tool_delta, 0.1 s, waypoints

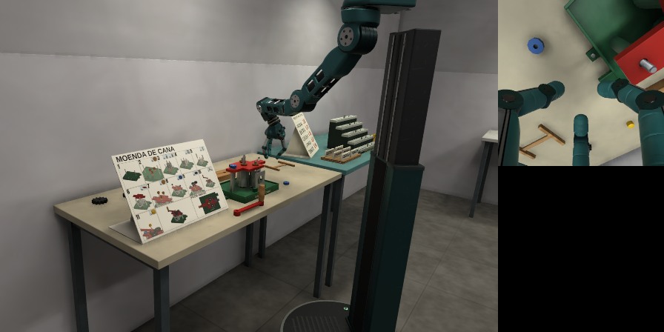R 128 430 1762, -10 99 8, -95 -12 29, 44, tips 0 -30 153, 26 15 153, -26 15 152. Base. Camera 576, 1 27 96, 100 -4 0

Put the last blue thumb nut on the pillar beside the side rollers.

R497460527506505439501i500500500m500500499 B500500500
